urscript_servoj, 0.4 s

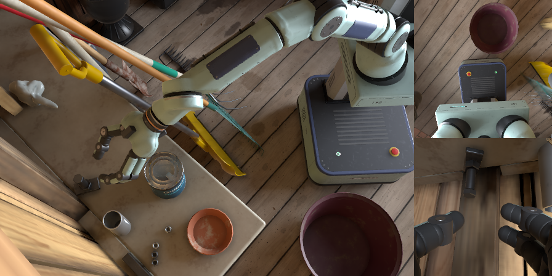R joints 50 28 -13 59 -20 26 -86, 462 -1016 1086, 34 -73 -59, 90 43 -1, 42, tips 0 -34 177, 15 30 178, -15 30 178. L joints -47 42 -19 33 -73 158 51, 531 -27 1282, 0 0 -100, 0 -100 0, 152, tips 0 92 177, 15 -91 178, -15 -91 178. Torso joints 433. Camera 769 -769 1990, -38 1 -93, 4 100 -1
servoj([0.8778, 0.4811, -0.2218, 1.0375, -0.3479, 0.4516, -1.4970]) # right
rq_move(184) # right
set_thumb([0.000, -0.034, 0.177]) # right
set_index([0.015, 0.030, 0.178]) # right
set_middle([-0.015, 0.030, 0.178]) # right
servoj([-0.8285, 0.7392, -0.3398, 0.5823, -1.2800, 2.7602, 0.8918]) # left
rq_move(0) # left
set_thumb([0.000, 0.092, 0.177]) # left
set_index([0.015, -0.091, 0.178]) # left
set_middle([-0.015, -0.091, 0.178]) # left
set_torso([0.433])

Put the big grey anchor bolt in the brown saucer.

servoj([0.9803, 0.5408, -0.1563, 0.9911, -0.2911, 0.3809, -1.5343]) # right
rq_move(195) # right
set_thumb([0.000, -0.031, 0.176]) # right
set_index([0.015, 0.028, 0.178]) # right
set_middle([-0.015, 0.029, 0.178]) # right
servoj([-0.8288, 0.7389, -0.3398, 0.5836, -1.2798, 2.7591, 0.8927]) # left
